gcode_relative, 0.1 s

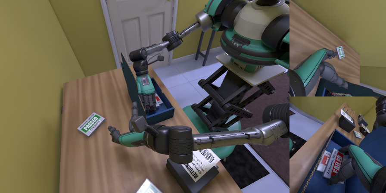R 567 0 33, 0 -1 -100, 8 100 -1, 96, tips 15 -13 122, 21 106 124, 4 105 125, -12 106 121, -28 98 106. L 719 152 174, 2 -98 -22, -82 -14 56, 96, tips 15 12 123, 21 -106 124, 4 -106 125, -13 -107 122, -28 -104 102. Base. Camera 721 427 552, -20 -65 -73, -93 35 -6

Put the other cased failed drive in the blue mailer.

T1 G91 G1 X0.0 Y0.0 Z0.0 A0.0 B0.0 C0.0 S92.0
T1 M100 (thumb) 1.1 -8.2 -2.0
T1 M100 (index) 0.8 5.5 -2.2
T1 M100 (middle) 0.0 3.0 -0.1
T1 M100 (ring) 0.0 3.0 -0.9
